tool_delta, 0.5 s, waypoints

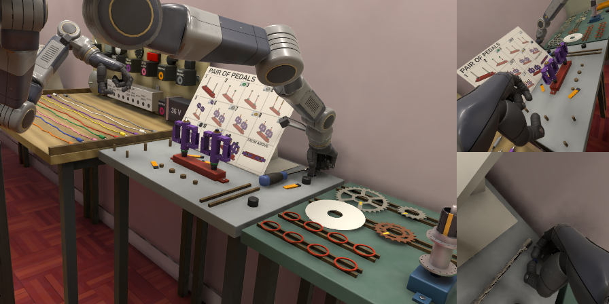R 295 394 1074, 0 100 0, 49 0 87, 0, tips 17 35 107, 19 56 108, 6 44 74, -10 41 65, -22 39 59. L -318 212 1156, 28 94 -21, -96 28 -2, 14, tips 18 -27 106, 17 -67 108, 6 -44 74, -10 -40 66, -21 -39 60. Base. Camera 390, 3 30 95, 100 -9 0

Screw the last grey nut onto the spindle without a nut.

R499496494499500499501t501504497i501496497m500500496r500500497l501501496 L500500500i501500500m500500500r500500500l500500500 B500500500
